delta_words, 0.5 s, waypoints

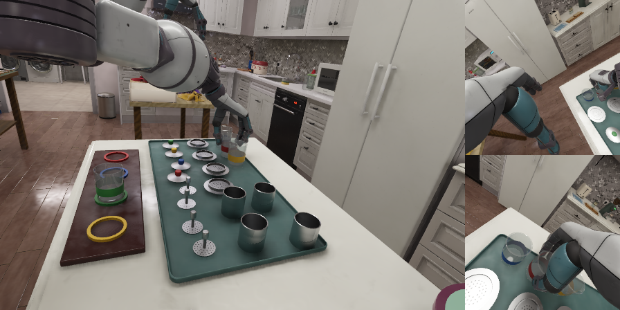R 22 292 821, 0 100 0, 94 0 35, 50, tips 22 21 153, 30 92 155, 5 92 155. L -183 -31 993, 0 100 0, -92 0 -38, 119, tips 22 14 152, 30 -130 154, 6 -130 154. Camera 353, 4 39 92, 99 -11 0

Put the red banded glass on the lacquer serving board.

R left 33 up 42 near 12 close 15t500511499i500493499m500495499 L right 0
